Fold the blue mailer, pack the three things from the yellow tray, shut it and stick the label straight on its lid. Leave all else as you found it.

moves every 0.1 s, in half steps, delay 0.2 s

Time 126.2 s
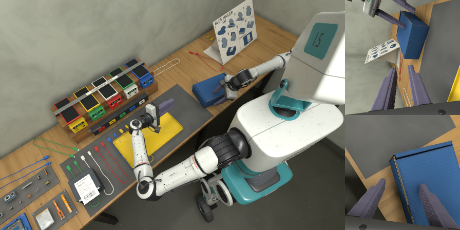C559 R562749427465592520499479598070e656680440 L493729407567526570500594465023e476703292

L392482476494510506500
L399484478492508506500
L437492488
L480498497498502502500
hold
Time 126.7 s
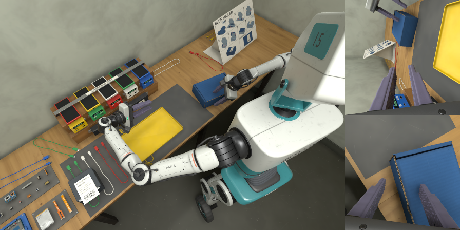C559 R562749427465592520499478598070e656680440 L465723400570533563493592461026e471699305

hold
hold
L500502500
R508484502498498496492
R523448509496494492500
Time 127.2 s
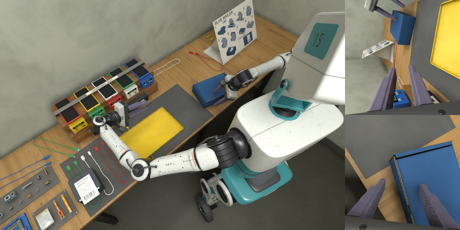C559 R562749427465592520499478598070e656680440 L464724400571533563492591460026e471699306

R528426532495486486472
R527434558493476476500
R525446579490472471463
R521452585490470469500
R521454585490468469478
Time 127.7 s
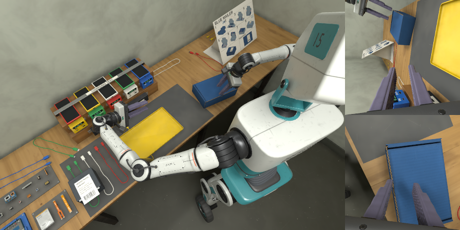C559 R569734438479597510480486597021e658668441 L464724400570533563492591460026e471699306

R521454587490468469500
R518464569493476476500
R510484531497488488500
R504498508
hold
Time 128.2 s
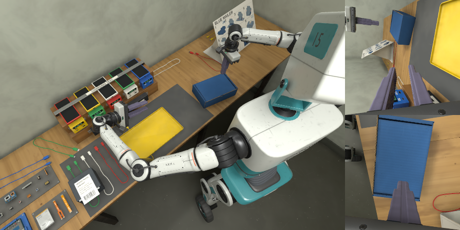C559 R573724456500600499457501590000e647661441 L464724400570534563492591460026e471699306

hold
hold
B499500501
B493500508
B483500522
R498498496 L500498496 B470499538
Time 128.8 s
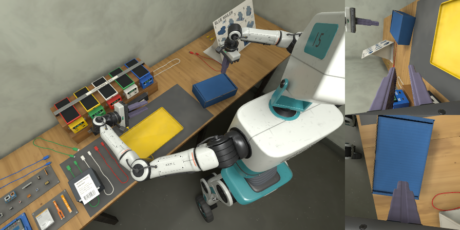C559 R573724456500600500456500590000e646661440 L464724399570533563492591460026e472699304

L498498492 B459498552
B451497562
R500498498 B447497568
B445497570
B446496568
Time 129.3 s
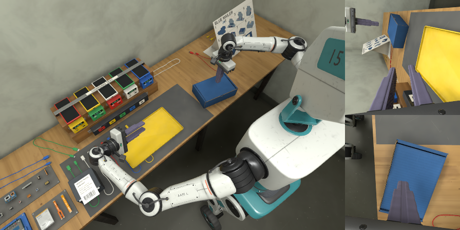C559 R560724431500600500441500581000e634661428 L463724356558533574499591459026e490699259

B450497563
B458498554
B468498542
B479499528
R500502504 L500500506 B491500513
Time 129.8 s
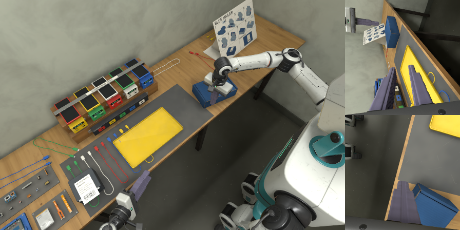C559 R551723396500600500424500565000e624661411 L474724300539533586509592461026e521699215

R502502504 B504500505
B516500509
B527500518
R496502500 B537501526
R496502498 B546502533
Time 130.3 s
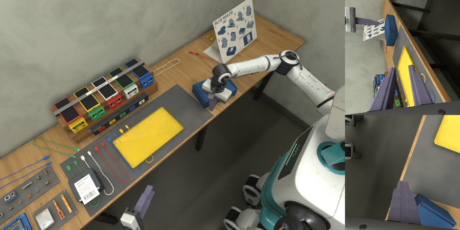C559 R546724392500600500420500561000e615661413 L474723293534534588511591461026e522699212

L498502500 B554502538
B560502542
B564503545
R498500500 B565503547
B565503546
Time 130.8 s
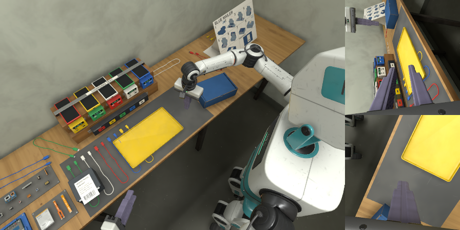C559 R509724395500600500413500549000e572661426 L451724287522534592516591463026e509699213

B562503544
B558502541
B552502537
B544501532
B534501525
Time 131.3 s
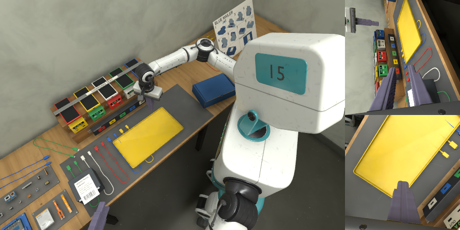C559 R464724392501600500406500534000e523661432 L425724275506533594522591466026e495699213

B524500517
R504498502 L502498502 B512500509
hold
hold
hold
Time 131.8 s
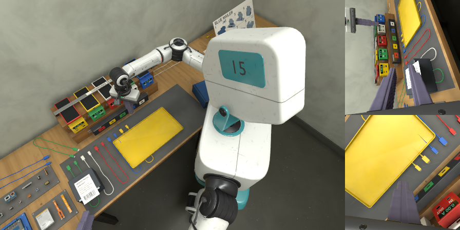C559 R445724388501600500404501527000e506661433 L415724270500533594525591468026e491699212

hold
hold
hold
L469524512
L441544523
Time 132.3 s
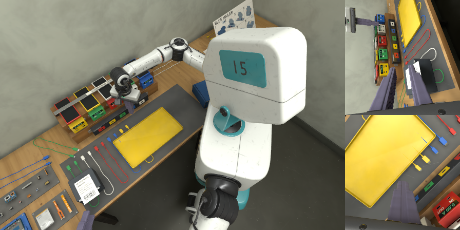C559 R446724388500600500404500527000e506661433 L416724270500533594524591468026e491699212

L455532523
L484510509
hold
L502500500500500500500
hold
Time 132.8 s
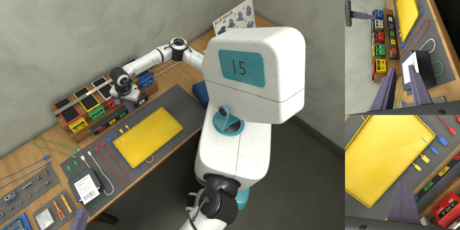C559 R446724388500600500404500527000e506661433 L408730273500533594524591468026e482700222

L500506502
L507534514498500498500
L510564527496500496500
L505570544496500496500e500534528
L495556556e492536541
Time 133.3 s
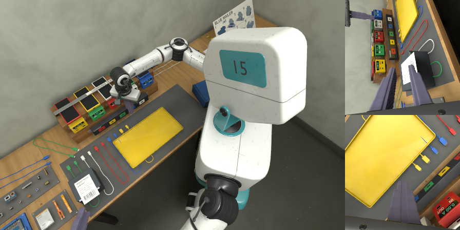C559 R446724388500600500404500527000e506661433 L409735275501534594525591467026e482703223

L487532555498500500500e486524539
L482512543
L487502523
hold
hold
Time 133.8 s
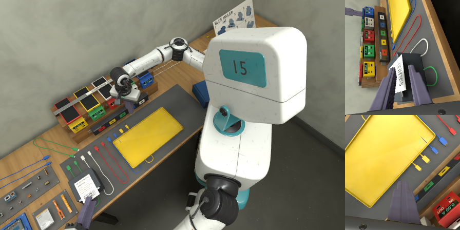C559 R446724388500600500404500527000e506661433 L406745288501536593526590465026e479708232

L500500498500500500474
hold
hold
hold
L498506502
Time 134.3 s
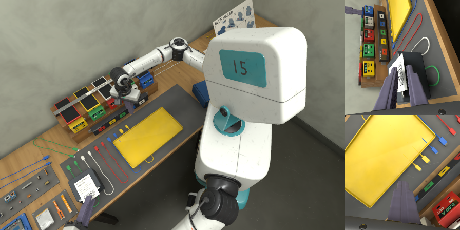C559 R446724388500600500404500527000e506661433 L406743288501534594525591467002e479708231

L500520500
L502516498
L506492492496500496500
L511466483500500498500
L519442475506500504500
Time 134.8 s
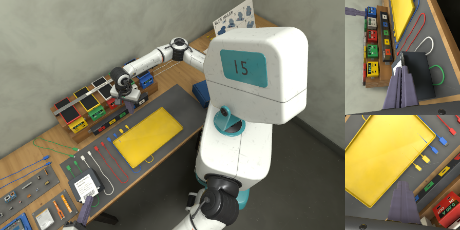C559 R446724389500600500404500527000e506661433 L406742288501534594525591467000e480708231

L521436475513500509500
L523440477517500511500
L529444474515500511500
L534448472513500509500
L537454474510500505500
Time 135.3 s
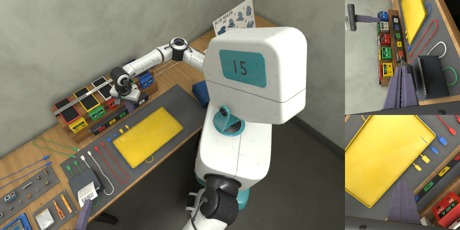C559 R446724388500600500404500527000e506661433 L412726281498524597517596476000e489708220

L523472485
hold
hold
hold
hold
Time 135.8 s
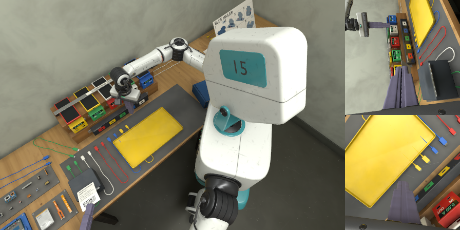C559 R446724388500600500404500527000e506661433 L417720277498520598515597480000e494707215

L498500502
L495500510
L489498523500498502500
L484496535500496502500e492498502
L479494545500496500500e490494503
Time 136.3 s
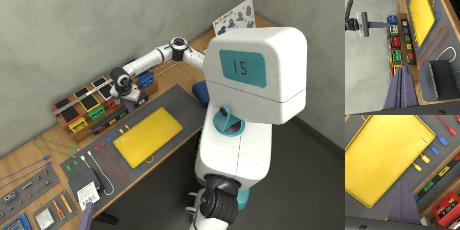C559 R446724388500600500404500527000e506661433 L416720280497520598515597481000e493708217

L475492558502494500500e486494507
L474492570502492500500e486494507
L475490580500492502500e484494509
L477488587500492502500e483492509
L480486595500490500500e481490509
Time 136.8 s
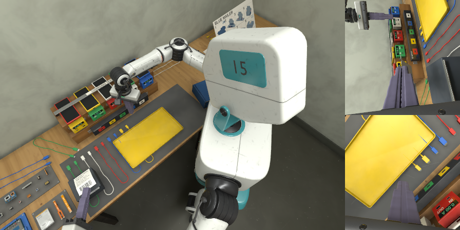C559 R446724388500600500404500527000e506661433 L410718297492519598515597482000e489706218

L486484599502488500500e481488509
L494484603502488502500e480484507
L502484604500488502500e478480507
L510486600500488502500e478476505
L519488593502488502500e478474505
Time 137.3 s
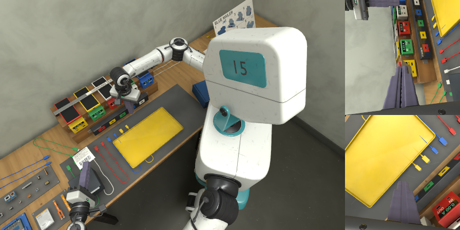C559 R446724388500600500404500527000e506661433 L406714324483518597516597484000e483702221

L525490585502488500500e478470503
L528492572500488500500e478466503
L532494560500490502500e478462503
L533498550502490502500e480462503
L535500542502490500500e480462505
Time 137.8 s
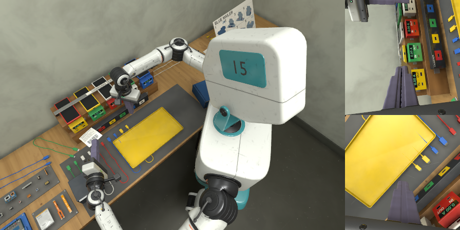C559 R446724388500600500404500527000e506661433 L413711346472517595516598487000e477694223

L536500538500490500500
L542504534500486502500
L550508527500484502500e485480513
L551512517500482502500
L548518503500482500500
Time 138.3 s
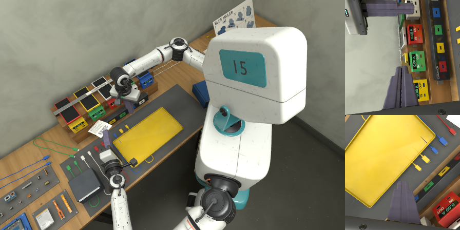C559 R446724388500600500404500527000e506661433 L424711356461515591517598490000e472685225

L544516491500482502500e498502504
L539516484500482502500e496496504
L533514478500482502500e496494502
L527514474500484500500e498496502
L522512473500486500500e498494502
